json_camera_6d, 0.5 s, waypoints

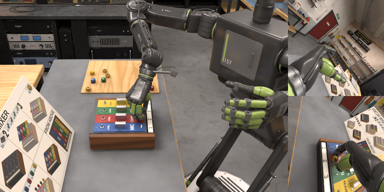R -10 72 1138, 0 83 55, -51 47 -72, 17, tips 15 30 124, 23 62 125, 6 63 125, -10 41 57, -22 41 52. L 194 -4 667, -95 -25 17, 26 -41 87, 96, tips 15 12 123, 21 -106 124, 4 -106 125, -13 -107 122, -28 -104 102. Base. Camera 782, 2 -83 -55
{"right": {"position": [-0.010, 0.072, 1.138], "rotation": [0.859, 0.285, -0.427, -0.513, 0.474, -0.716], "gripper": 0.017, "thumb": [0.015, 0.030, 0.124], "index": [0.023, 0.062, 0.125], "middle": [0.006, 0.063, 0.125], "ring": [-0.010, 0.041, 0.057], "little": [-0.022, 0.041, 0.052]}, "left": {"position": [0.194, -0.004, 0.667], "rotation": [0.143, -0.876, -0.460, 0.262, -0.415, 0.871], "gripper": 0.096, "thumb": [0.015, 0.012, 0.123], "index": [0.021, -0.106, 0.124], "middle": [0.004, -0.106, 0.125], "ring": [-0.013, -0.107, 0.122], "little": [-0.028, -0.104, 0.102]}, "base": [0.000, 0.000, 0.000]}

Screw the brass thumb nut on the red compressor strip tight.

{"right": {"position": [-0.011, 0.073, 1.138], "rotation": [0.002, 0.552, -0.834, -1.000, -0.003, -0.004], "gripper": 0.003, "thumb": [0.018, 0.043, 0.120], "index": [0.022, 0.056, 0.123], "middle": [0.006, 0.055, 0.122], "ring": [-0.010, 0.044, 0.055], "little": [-0.021, 0.041, 0.052]}, "left": {"position": [0.194, -0.003, 0.667], "rotation": [0.142, -0.877, -0.460, 0.262, -0.415, 0.871], "gripper": 0.096, "thumb": [0.015, 0.012, 0.123], "index": [0.021, -0.106, 0.124], "middle": [0.004, -0.106, 0.125], "ring": [-0.013, -0.107, 0.122], "little": [-0.028, -0.104, 0.102]}, "base": [0.000, 0.000, 0.000]}
